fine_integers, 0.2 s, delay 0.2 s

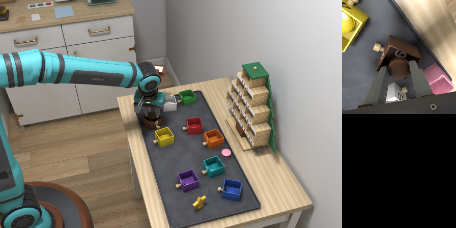R 602 216 61, 8 19 -98, -93 38 0, 34. Camera 487 -849 1050, 13 72 -68, 98 -18 -1
60178,21613,6147,-16555,24569,1746,3389

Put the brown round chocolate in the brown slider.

60071,21316,5161,-16766,24862,1371,3109
